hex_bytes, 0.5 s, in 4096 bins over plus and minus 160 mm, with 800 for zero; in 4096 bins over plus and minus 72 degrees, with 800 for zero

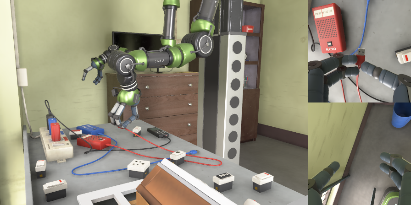R -404 97 1527, -51 86 6, 56 27 78, 78, tips 0 -48 145, 12 47 147, -12 47 147. L -115 225 850, -23 97 -5, 63 19 75, 4, tips 0 11 129, 12 -12 131, -12 -7 130. Base. Camera 1003, 0 16 99, 100 0 0

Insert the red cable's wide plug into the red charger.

8008008008008008006288008008008008008008008008009A247C659A117C7B89FF58007DF7DA80081A7EE80081B7ED800800800
